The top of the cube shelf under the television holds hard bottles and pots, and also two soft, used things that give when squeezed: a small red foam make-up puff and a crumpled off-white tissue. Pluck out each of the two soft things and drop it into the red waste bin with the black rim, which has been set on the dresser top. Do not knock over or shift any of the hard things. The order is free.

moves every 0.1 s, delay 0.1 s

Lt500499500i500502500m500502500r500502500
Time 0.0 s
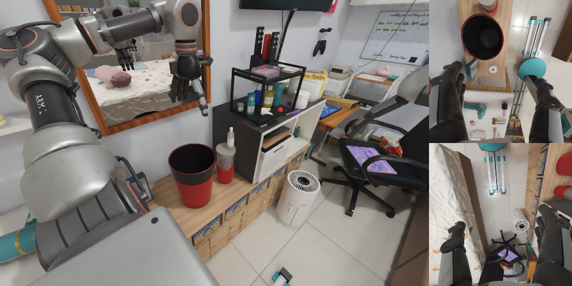C536 R591552320500600500437500578126t500425645i523574647m500574647r477574647e598510239 L480558384500600500563500423126t500576645i523426647m500426647r477426647e408519348 E550536

Lt500500498i500504500m500504500r500504500
Li500507501m500507501r500519505
Lt500499499i500508502m500508502r500521505
Lt500496500i500509501m500509501r500521504
Lt500495501i500508501m500508501r500521502
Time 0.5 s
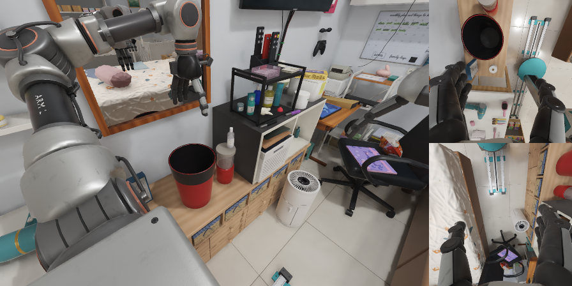C536 R591552320500600500437500578126t500425645i523574647m500574647r477574647e598510239 L480558384500600500563500423124t500575644i523433648m500433648r477441650e408519348 E550536

Lt500494501i500507500m500507500r500521501
Lt500493501i500507500m500507500r500521499
Lt500491501i500507500m500507500r500521498
Lt500491500i500507499m500507499r500520496
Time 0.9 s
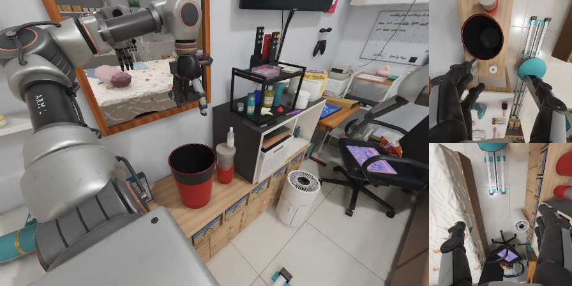C536 R591552320500600500437500578126t500425645i523574647m500574647r477574647e598510239 L480558384500600500563500423108t500568645i523443648m500443648r477466652e408519348 E550536

Li500506499m500506499r500520495
Li500505499m500505499r500519494
Li500503499m500503499r500518492
Lr500518491
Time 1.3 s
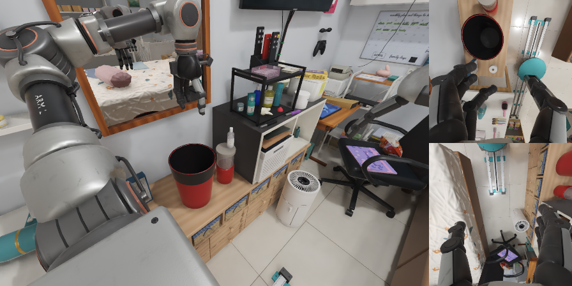C536 R591552320500600500437500578126t500425645i523574647m500574647r477574647e598510239 L480558384500600500563500423092t500560645i523451647m500451647r477490647e408519348 E550536

Lr500517490 E490503
Lr500516489 E465510
Lr500511491 E432519
Lr500507492 E400527
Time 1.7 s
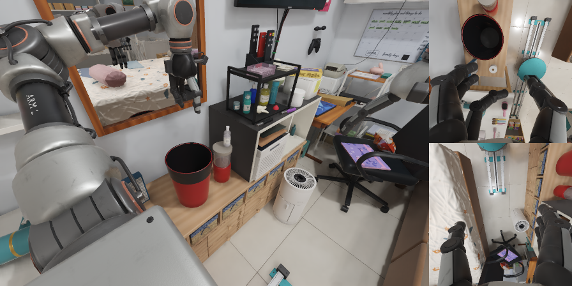C537 R587551325500600500434500575126t500425645i523574647m500574647r477574647e598509244 L473558383500600500567500426089t500559645i523452647m500452647r477512635e402519344 E548537

Lr500504493 E382533
Lr500503494 E380533
Lr500503494 E397529
Lr500502494 E429520
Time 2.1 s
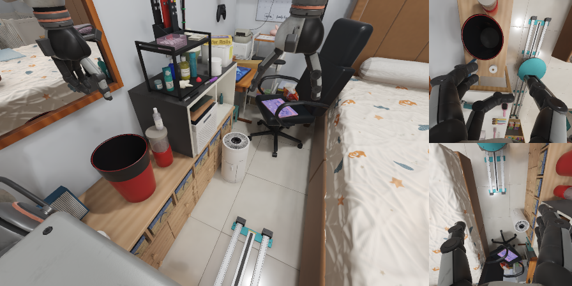C544 R534549355500600500407500537126t500425645i523574647m500574647r477574647e580507288 L406555357500600500593500463089t500559645i523452647m500452647r477519626e360516291 E521544

Lr500502494
Lr500501494
Lr500501494
Lr500501494
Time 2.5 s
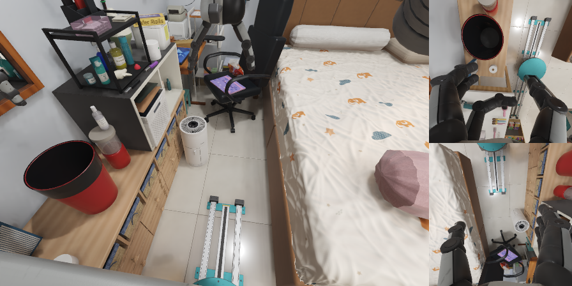C548 R503547361500600500401500514126t500425645i523574647m500574647r477574647e564505306 L378553332500600500599500487089t500559645i523452647m500452647r477522618e350515257 E507548

Lr500501494
Lr500501494
Lr500500494
Lr500500494 B502500502
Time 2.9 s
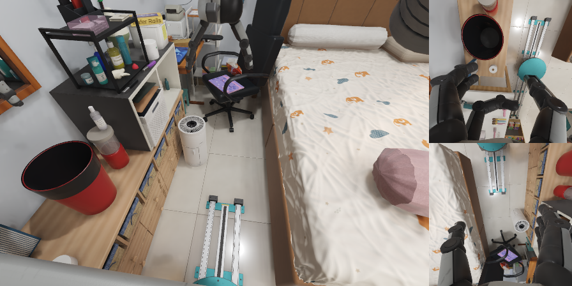C548 R502547361500600500401500513126t500425645i523574647m500574647r477574647e563505307 L378553332500600500599500487089t500559645i523452647m500452647r477523611e349515256 E507548

Lr500500494 B507500508
Lr500499494 B514500517
Lr500499494 B521499526
Lr500499495 B528499533
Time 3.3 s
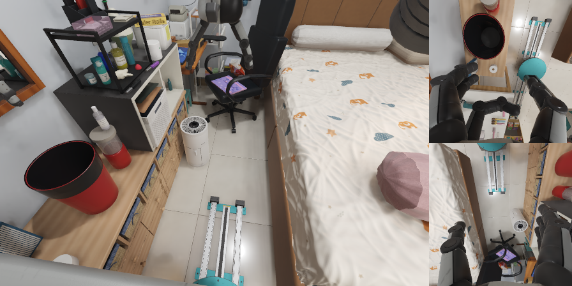C548 R502547361500600500401500513126t500425645i523574647m500574647r477574647e563505307 L377553332500600500599500487089t500559645i523452647m500452647r477523603e349515257 E507548

B535498540
B541496548
Lr500500499 B547495554
B552492559
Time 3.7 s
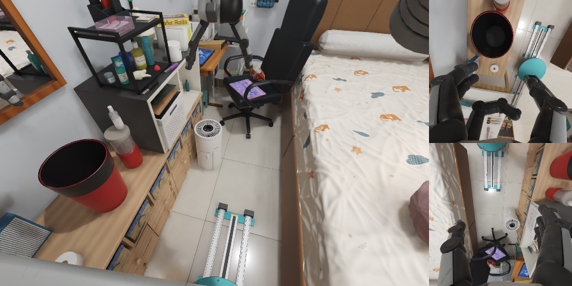C548 R502547361500600500401500513126t500425645i523574647m500574647r477574647e563505307 L378553332500600500599500487089t500559645i523452647m500452647r477522598e349515256 E507548

B557488564
B561485569
B563481572
B564476574
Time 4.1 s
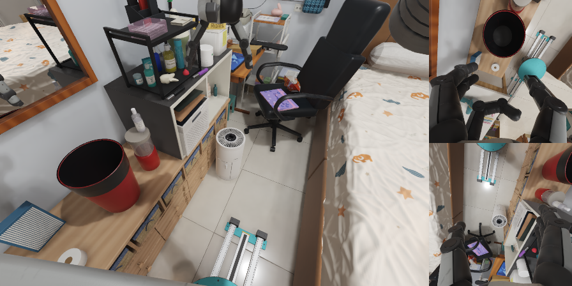C548 R502547361500600500401500513126t500425645i523574647m500574647r477574647e563505307 L378553332500600500599500487089t500559645i523452647m500452647r477522597e349515256 E507548

B564472575
B563468575
B561465574
B557463573
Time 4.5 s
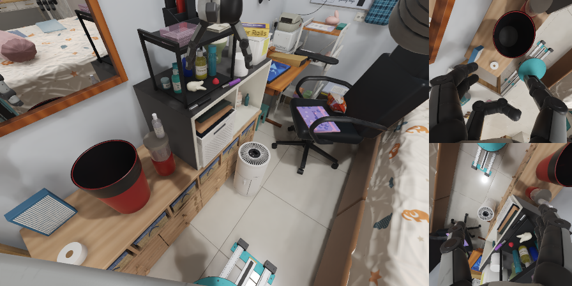C548 R502547361500600500401500513126t500425645i523574647m500574647r477574647e563505307 L378553332500600500599500487089t500559645i523452647m500452647r477522597e349515256 E507548

B552462571
B546461567
B541461562
B536464558
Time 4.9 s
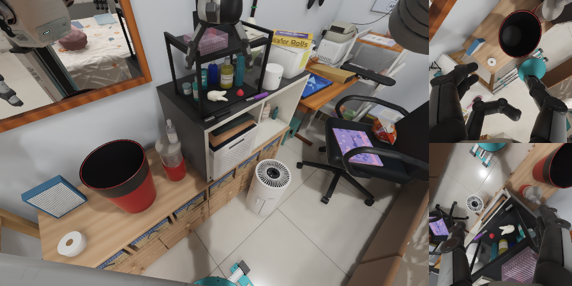C548 R502547361500600500401500513126t500425645i523574647m500574647r477574647e563505310 L377553332500600500599500487089t500559645i523452647m500452647r477522597e351515253 E507548

B530467552
B524470545
B519474538
B515479531
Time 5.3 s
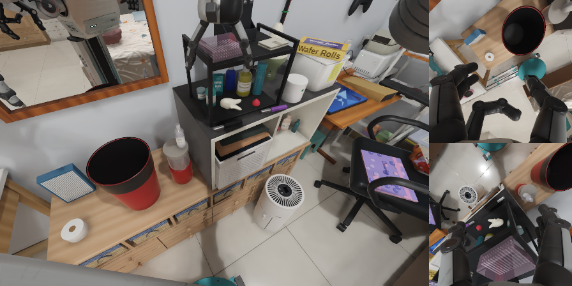C548 R502547361500600500401500513126t500425645i523574647m500574647r477574647e563505306 L377553332500600500599500487089t500559645i523452647m500452647r477522597e349515255 E507548

B510485523
B505491514
B502497506
hold
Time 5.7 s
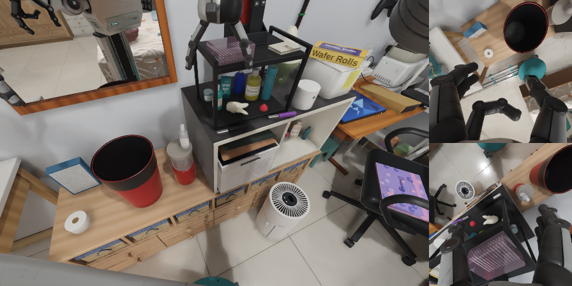C548 R502547361500600500401500513126t500425645i523574647m500574647r477574647e563505306 L377553332500600500599500487089t500559645i523452647m500452647r477522597e349515255 E507548

hold
hold
hold
hold
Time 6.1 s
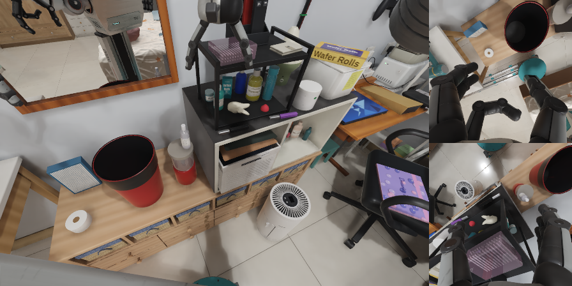C548 R502547361500600500401500513126t500425645i523574647m500574647r477574647e563505307 L378553332500600500599500487089t500559645i523452647m500452647r477522597e350515256 E507548

hold
hold
hold
L500502499500499500500
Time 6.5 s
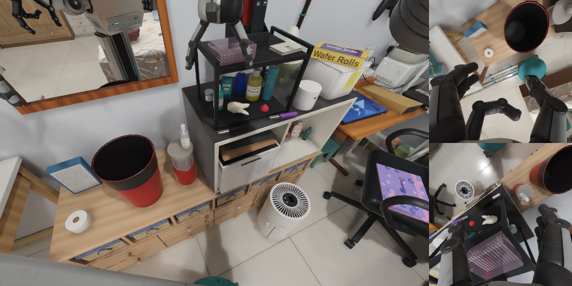C548 R502547361500600500401500513126t500425645i523574647m500574647r477574647e563505307 L378553332500600500599500487089t500559645i523452647m500452647r477522597e350515256 E507548

L500505497500498499500
L499508495500496498500
L500512494500494498500
L502516493499493497500
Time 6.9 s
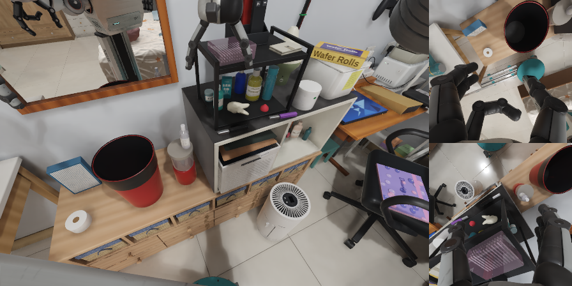C548 R502547361500600500401500513126t500425645i523574647m500574647r477574647e563505307 L377555330501600500600499490089t500559645i523452647m500452647r477522597e348517255 E507548

L504519492499492496500e491525497
L508522493500492496500e490532499
L512524494499492496500e491534503
L518524495499492496500e493535507
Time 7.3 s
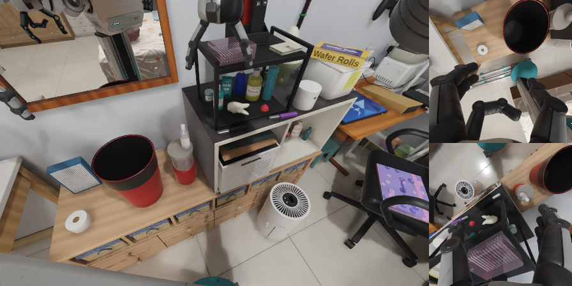C548 R502547361500600500401500513126t500425645i523574647m500574647r477574647e563505307 L380564327507600500600493502089t500559645i523452647m500452647r477522597e344528254 E507548

L525524497499493496500e495536512
L531523500500494496500e497538518
L536521502500495497500
Re500500500 L542517503501496498500e504534531
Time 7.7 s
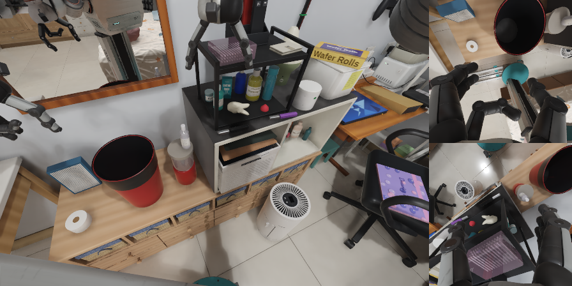C548 R502547361500600500401500513126t500425645i523574647m500574647r477574647e563505307 L390574326513599501598487513089t500559645i523452647m500452647r477522597e342544259 E507548

L546513503502497499500e507528535
L549507503504498501500e512521541
L550503502505499502500e515515543
L550499501506499503500e518507545
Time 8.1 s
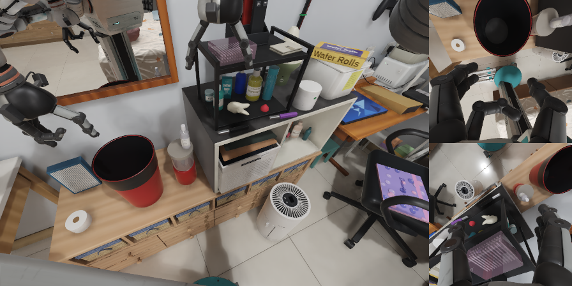C548 R502547361500600500401500513126t500425645i523574647m500574647r477574647e563505307 L410580327513599505597486518089t500559645i523452647m500452647r477522597e346557274 E507548

L548496499508500504500e520500544
L544493497510500504500e524491542
L540492495510500505500e523485539
L535492494511500505500e524480536
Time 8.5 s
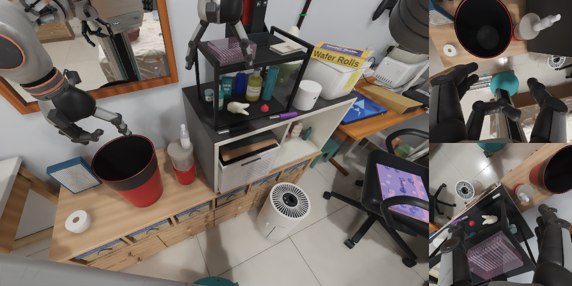C548 R502547361500600500401500513126t500425645i523574647m500574647r477574647e563505307 L431579327507598517598490517089t500559645i523452647m500452647r477522597e355557294 E507548

L530491494512500505500e525476530
L526491494512500505500e523473526
L521492494511500505500e523473522
L516492495511500504500e520474516
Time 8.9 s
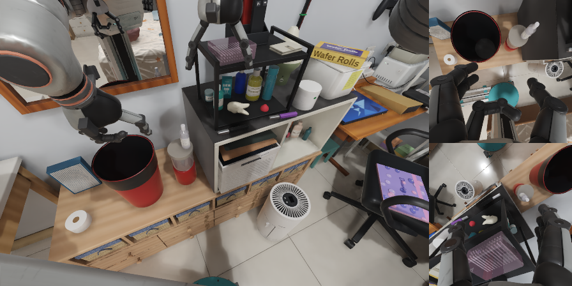C548 R502547361500600500401500513126t500425645i523574647m500574647r477574647e563505307 L444575324498594535599496516089t500559645i523452647m500452647r477522597e367547308 E507548

L512494495510500504500e516476512
L509495496508500503500e515480509
L506496498506500502500e513485506
L504497499504500501500e509489503
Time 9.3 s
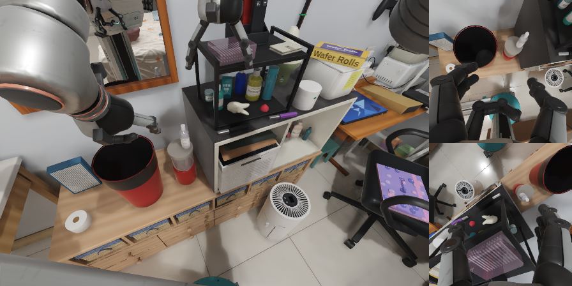C548 R502547361500600500401500513126t500425645i523574647m500574647r477574647e563505307 L450572323493587548599499516089t500559645i523452647m500452647r477522597e375536314 E507548

L502498499503500501500e504493502
L500499499501500500500
L500500500
hold
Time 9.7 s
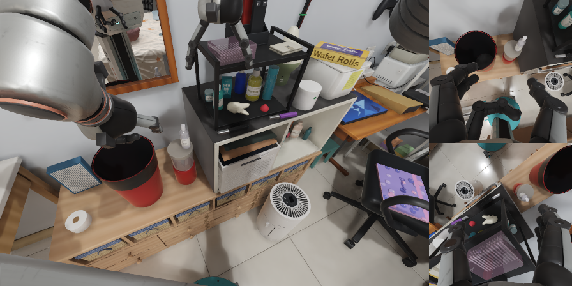C548 R502547361500600500401500513126t500425645i523574647m500574647r477574647e563505307 L451571322491585552599500516089t500559645i523452647m500452647r477522597e377533315 E507548

hold
R507498498 L512503504501499500500e512488506
R515496495 L525506508e525476511
R525494492 L538508511502498501500e539469517
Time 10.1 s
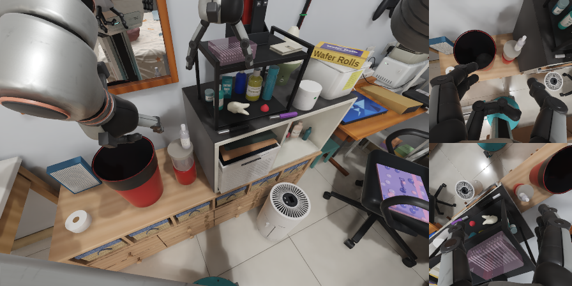C548 R504547361500600500401500513126t500425645i523574647m500574647r477574647e565505306 L453571323491585553599499517089t500559645i523452647m500452647r477522597e380531316 E507548

R533493490 L546510514502498501500e550465517
R538491488 L549511516503498501500e554470517
R539490487 L549511516503498500500e557476514
R539491486 L548511517504497500500e558481511
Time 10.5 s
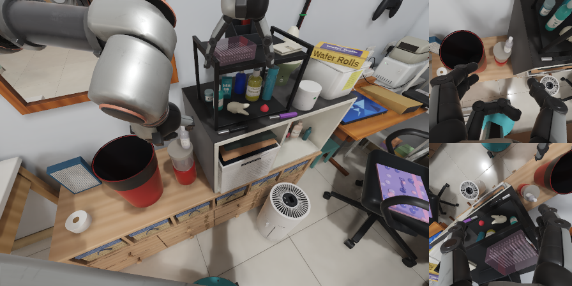C548 R516544356500600501401500513126t500425645i523574647m500574647r477574647e578501303 L471576329488583555598501520089t500559645i523452647m500452647r477522597e400518323 E507548

R540490486 L548511517505497501500e558491511
R541490486 L549511517506498501500e558500510
R541490486 L549511517506498501500
R540490486 L549511518508497501500
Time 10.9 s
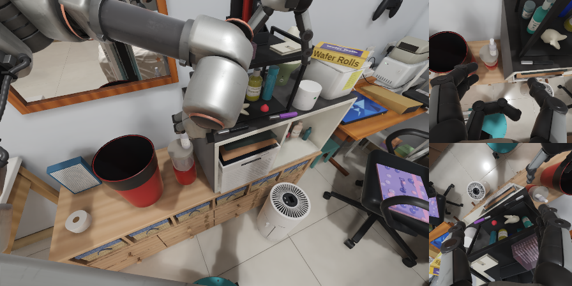C548 R534540350500600501401500513126t500425645i523574647m500574647r477574647e595499296 L492581336484578560597501525089t500559645i523452647m500452647r477522597e426513328 E507548

R540490487 L548511518509497502500
R540490487 L548511519510497502500
R540490486 L548511520510497502500
R540490486 L547511522510497502500
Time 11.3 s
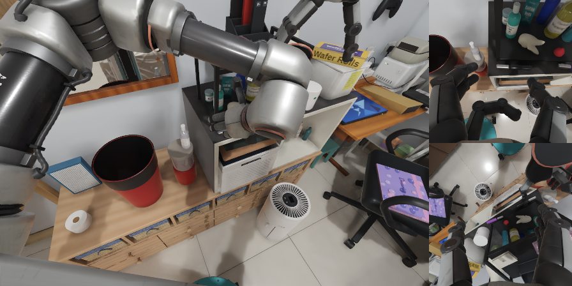C548 R552535344500600501401500513126t500425645i523574647m500574647r477574647e609499288 L513585345477569568595501530089t500559645i523452647m500452647r477522597e452516328 E507548

R540490486 L544510525509497502500
R540490486e523501477 L536508526507498502500
R540490487e520495473 L527506526505500501500
R539490487e519496473 L518504522503500500500
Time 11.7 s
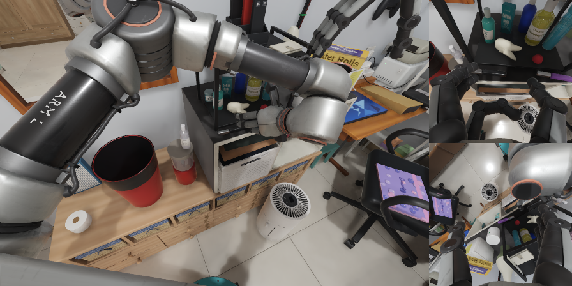C548 R567532338499600500401499513126t500425645i523574647m500574647r477574647e621500278 L530589354471560574594501535089t500559645i523452647m500452647r477522597e473523323 E507548

R536491487e516498476 L510502517
R523495492e509499485 L505501510
hold
hold
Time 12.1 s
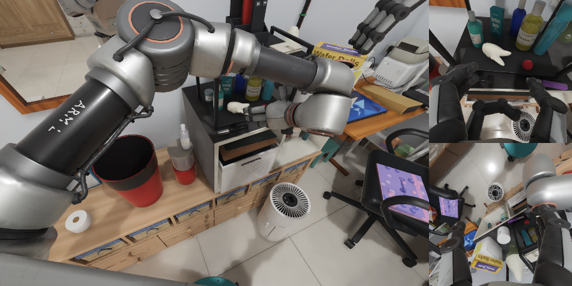C548 R584527333499600500401499513126t500425645i523574647m500574647r477574647e627499268 L537590363470557576593501536089t500559645i523452647m500452647r477522597e477526322 E507548

hold
hold
R501500499
hold
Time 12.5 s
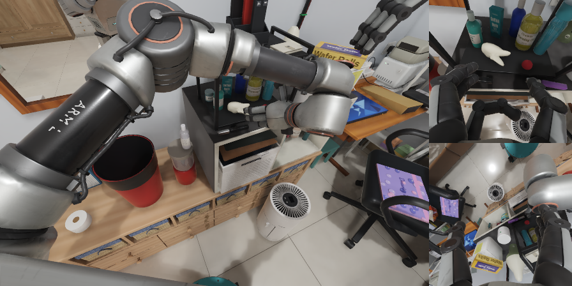C548 R584527332500600500401500513126t500425645i523574647m500574647r477574647e628499268 L538590363471557576594500535089t500559645i523452647m500452647r477522597e477526322 E507548

hold
L500500500
hold
hold
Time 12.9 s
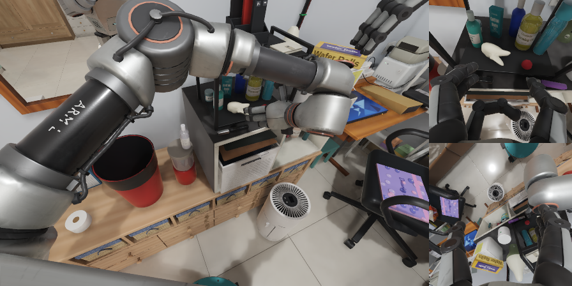C548 R584527332500600500401500513126t500425645i523574647m500574647r477574647e628499268 L538590363471557577594500535089t500559645i523452647m500452647r477522597e477526322 E507548

L496502506500497500500
L490505515500492500500
L483509524500487500500
L479511530501484500500
